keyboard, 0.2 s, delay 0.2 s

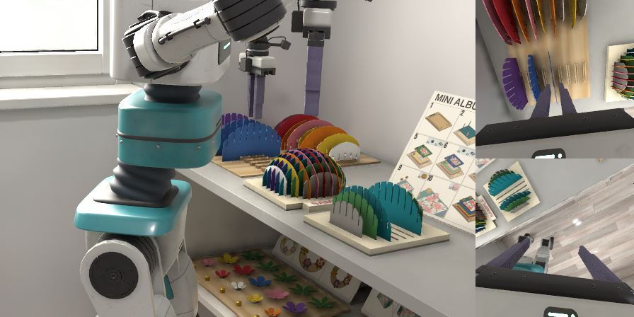R 144 247 1400, 0 100 0, -11 0 -99, 128. L 67 432 2208, 1 100 0, 48 -1 -88, 21. Base. Camera 573, 1 25 97, 100 -4 0

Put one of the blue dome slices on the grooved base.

-
